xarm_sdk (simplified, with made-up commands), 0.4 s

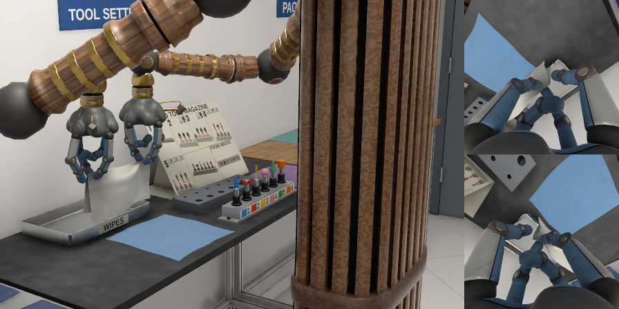R 609 -137 193, 4 0 -100, 1 100 0, 0, tips 0 -39 179, 9 -1 177, 0 -26 113, -9 0 177. L 604 66 199, 4 0 -100, 1 100 0, 0, tips 0 40 179, 10 -1 177, 0 26 113, -10 0 177. Base. Camera -569 1227 648, 52 -82 -24, -84 -54 0
right.set_servo_cartesian([608.9, -136.7, 193.0, 179.9, 2.1, 179.6])
right.set_gripper_position(0)
right.move_thumb(0.0, -39.5, 179.1)
right.move_index(9.5, -0.8, 177.2)
right.move_middle(-0.2, -25.7, 113.3)
right.move_ring(-8.7, 0.4, 176.6)
left.set_servo_cartesian([603.8, 66.1, 199.0, 180.0, 2.4, 179.5])
left.set_gripper_position(0)
left.move_thumb(0.0, 40.1, 178.7)
left.move_index(9.7, -0.7, 176.8)
left.move_middle(0.0, 26.0, 113.1)
left.move_ring(-9.7, 0.1, 177.0)
base.move(0.0, 0.0, 0.0)

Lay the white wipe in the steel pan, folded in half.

right.set_servo_cartesian([648.3, -136.8, 192.9, 179.8, 7.2, 179.6])
right.move_thumb(0.0, -39.2, 179.4)
right.move_index(1.3, -0.3, 172.6)
right.move_middle(-0.2, -25.8, 113.2)
right.move_ring(-0.6, -0.1, 171.8)
left.set_servo_cartesian([644.3, 66.5, 199.7, 179.9, 7.2, 179.5])
left.move_thumb(0.0, 40.0, 178.7)
left.move_index(1.5, -0.3, 172.4)
left.move_middle(0.0, 25.9, 112.8)
left.move_ring(-0.8, -0.1, 171.9)
